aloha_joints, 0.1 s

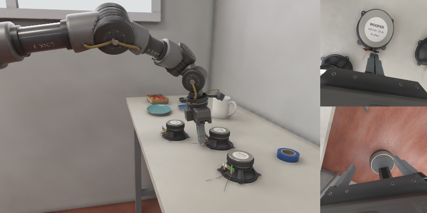R joints 135 -17 -129 74 -46 54 -172, 523 68 1065, 0 0 -100, 0 -100 0, 110. L joints 108 39 133 51 45 35 26, 503 756 869, 12 10 -99, 65 -76 0, 1. Torso joints 668. Camera 790 45 1192, -52 81 -27, 84 54 1
[1.881, 0.689, 2.317, 0.887, 0.791, 0.611, 0.461, 0.01, 2.348, -0.296, -2.256, 1.299, -0.804, 0.944, -3.002, 1.00, 0.668]

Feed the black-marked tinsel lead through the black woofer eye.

[1.876, 0.699, 2.330, 0.860, 0.789, 0.630, 0.469, 0.05, 2.348, -0.296, -2.256, 1.299, -0.804, 0.944, -3.002, 1.00, 0.668]
